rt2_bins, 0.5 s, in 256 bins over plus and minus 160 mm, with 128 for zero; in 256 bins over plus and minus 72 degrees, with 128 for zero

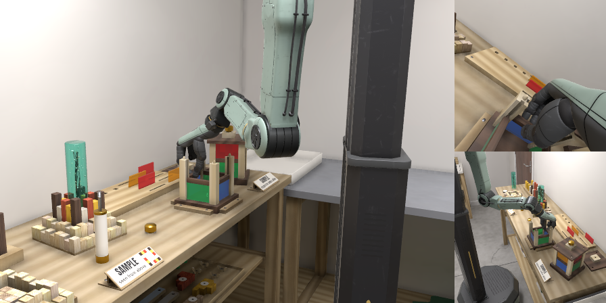R 389 -350 74, 1 -1 -100, 96 -29 1, 8, tips 19 42 148, 31 68 150, 8 69 149, -14 52 67. Base. Camera -4 1083 467, 19 -96 -21, -98 -19 1

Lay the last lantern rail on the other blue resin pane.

0 128 128 128 128 128 128 232 126 112 133 130 137 131 128 135 131 128 128 128 128 128 128
